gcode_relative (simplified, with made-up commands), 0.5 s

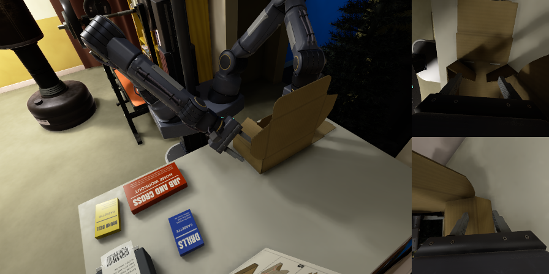R 521 -29 82, 49 57 -66, 4 -77 -64, 55. L 476 209 81, -1 1 -100, 100 7 -1, 84. Base. Camera 905 -318 611, -67 26 -69, 44 89 -9

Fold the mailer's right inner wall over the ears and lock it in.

T1 G91 G1 X-0.3 Y10.6 Z-17.2 A-19.3 B-1.2 C-0.1 S55.8
T2 G91 G1 X-0.1 Y0.8 Z-0.1 A0.0 B0.0 C0.0 S84.3
